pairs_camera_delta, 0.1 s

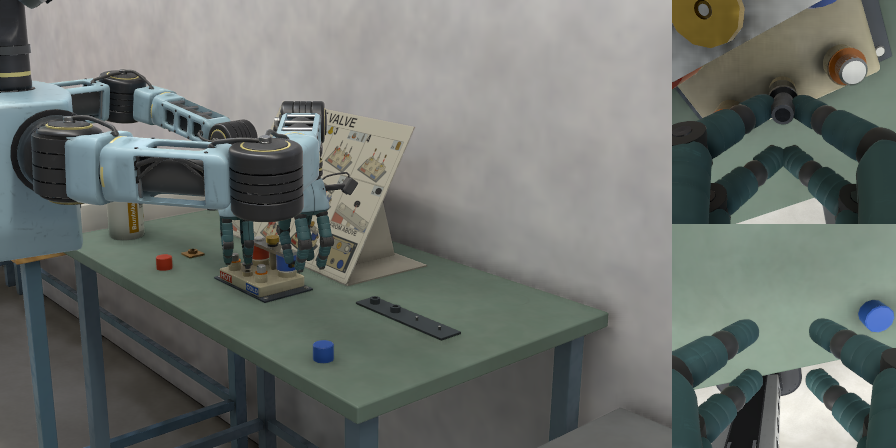R -51 55 1482, 0 96 27, 41 24 -88, 29, tips 18 -23 131, 19 23 131, -19 22 131, -19 -22 131. L -184 59 1712, 1 96 28, 19 27 -94, 7, tips 19 11 131, 19 -13 131, -19 -6 130, -19 5 130. Base. Camera 1354, -1 -96 -27

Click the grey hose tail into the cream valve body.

R: thumb thumb_x=+0 thumb_y=+1 thumb_z=+0 index index_x=+0 index_y=+0 index_z=+0 middle middle_x=+0 middle_y=+0 middle_z=+0 ring ring_x=+0 ring_y=+0 ring_z=+0 | L: position x=-1 y=+2 z=+1 grip=-7 thumb thumb_x=+0 thumb_y=-8 thumb_z=-3 index index_x=+0 index_y=+15 index_z=-7 middle middle_x=+0 middle_y=+10 middle_z=-5 ring ring_x=+0 ring_y=-11 ring_z=-5 | base forward=+0 left=+0 turn_left=+0.0
